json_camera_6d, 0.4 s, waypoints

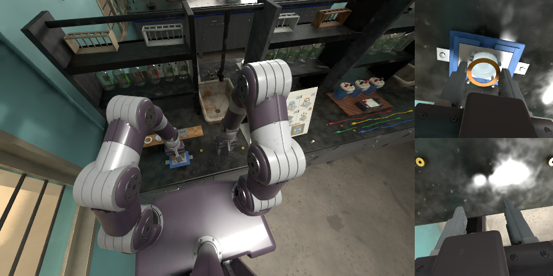R 91 65 747, 0 53 85, 97 -20 13, 58. L -169 106 797, -1 55 84, 97 -20 13, 49. Base. Camera 777, 0 -54 -84
{"right": {"position": [0.091, 0.065, 0.747], "rotation": [-0.244, -0.822, 0.515, 0.970, -0.204, 0.134], "gripper": 0.058}, "left": {"position": [-0.169, 0.106, 0.797], "rotation": [-0.238, -0.813, 0.531, 0.971, -0.196, 0.135], "gripper": 0.049}, "base": [0.000, 0.000, 0.000]}

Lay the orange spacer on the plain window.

{"right": {"position": [0.091, 0.066, 0.746], "rotation": [-0.244, -0.822, 0.515, 0.970, -0.205, 0.133], "gripper": 0.058}, "left": {"position": [-0.170, 0.115, 0.811], "rotation": [-0.238, -0.816, 0.527, 0.971, -0.201, 0.126], "gripper": 0.045}, "base": [0.000, 0.000, 0.000]}
